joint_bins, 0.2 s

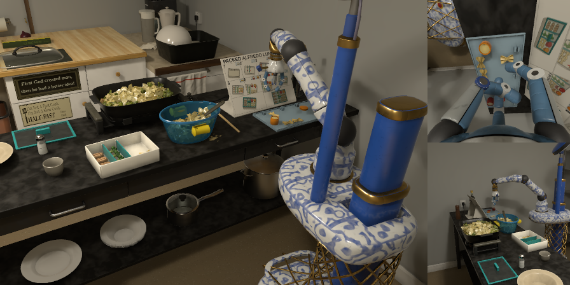R joints -20 45 -49 68 32 81 3, 606 -58 1000, -1 0 -100, 88 -47 -1, 31, tips 0 29 103, 19 11 147, -18 11 147. Torso joints 495. Base. Camera -869 900 1690, 79 -35 -50, -39 -92 2

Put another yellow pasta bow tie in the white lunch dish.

145 137 145 125 125 115 72 56 128 128 128 128 128 128 128 128 128 128 128 128 128
